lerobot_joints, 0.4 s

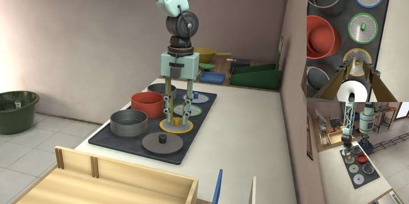R joints 47 62 89 0 30 -47, 618 -633 37, 0 0 -100, 0 -100 0, 44. Torso joints 253. Base. Camera -283 -877 487, 86 33 -39, 36 -93 1
{"j1.pos": 47.1, "j2.pos": 61.6, "j3.pos": 88.6, "j4.pos": 0.0, "j5.pos": 30.0, "j6.pos": -46.9, "grip.pos": 25, "t1.pos": 252.9, "forward.pos": 0.0, "left.pos": 0.0, "turn_left.pos": 0.0}

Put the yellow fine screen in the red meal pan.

{"j1.pos": 47.0, "j2.pos": 62.0, "j3.pos": 88.9, "j4.pos": 0.0, "j5.pos": 28.9, "j6.pos": -47.2, "grip.pos": 0, "t1.pos": 253.0, "forward.pos": 0.0, "left.pos": 0.1, "turn_left.pos": 0.0}
